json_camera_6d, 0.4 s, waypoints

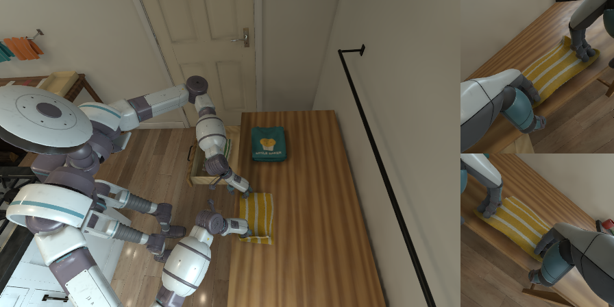R 28 375 1062, -3 58 81, 100 -1 4, 43, tips 21 26 153, 30 90 155, 6 90 155. L 42 213 1179, -2 55 83, -98 -18 10, 40, tips 22 -28 153, 30 -88 154, 6 -89 154. Base. Camera 1886, -12 -58 -81
{"right": {"position": [0.028, 0.375, 1.062], "rotation": [-0.037, -0.812, 0.582, 0.999, -0.015, 0.043], "gripper": 0.043, "thumb": [0.021, 0.026, 0.153], "index": [0.030, 0.090, 0.155], "middle": [0.006, 0.090, 0.155]}, "left": {"position": [0.042, 0.213, 1.179], "rotation": [-0.207, 0.812, -0.546, -0.978, -0.183, 0.098], "gripper": 0.040, "thumb": [0.022, -0.028, 0.153], "index": [0.030, -0.088, 0.154], "middle": [0.006, -0.089, 0.154]}, "base": [0.000, 0.000, 0.000]}

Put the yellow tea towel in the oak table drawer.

{"right": {"position": [0.026, 0.375, 1.063], "rotation": [-0.035, -0.812, 0.583, 0.999, -0.011, 0.044], "gripper": 0.042, "thumb": [0.022, 0.027, 0.153], "index": [0.030, 0.090, 0.155], "middle": [0.006, 0.090, 0.155]}, "left": {"position": [0.041, 0.214, 1.181], "rotation": [-0.209, 0.811, -0.546, -0.978, -0.187, 0.095], "gripper": 0.040, "thumb": [0.022, -0.028, 0.153], "index": [0.030, -0.089, 0.155], "middle": [0.007, -0.088, 0.155]}, "base": [0.000, 0.000, 0.000]}
